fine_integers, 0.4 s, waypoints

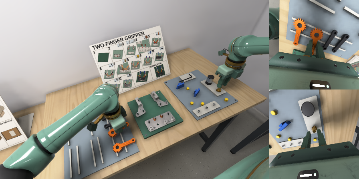R 441 -370 60, 1 0 -100, -1 -100 0, 23. L 450 185 49, 0 -1 -100, 99 15 0, 13. Base. Camera 161 178 556, 67 -20 -72, -39 -92 -10
44124,-36981,5966,-31408,194,-92,2258,45022,18504,4854,20476,23779,-59,1274,0,0,0

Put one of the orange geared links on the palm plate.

44110,-37043,5914,-31422,195,-73,2258,45588,12727,5533,11075,29324,-11,21,0,18,1
